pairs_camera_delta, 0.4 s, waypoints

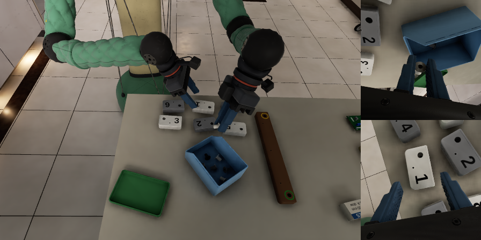R 46 -76 702, 53 57 63, -14 79 -60, 58. L 110 13 565, -34 80 49, 18 57 -80, 16. Camera 569, 4 -60 -80

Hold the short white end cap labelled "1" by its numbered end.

R: position x=+1 y=+0 z=+0 | L: position x=+3 y=-30 z=+28 rotation rx=-20.6 ry=+23.0 rz=+18.1 grip=-16
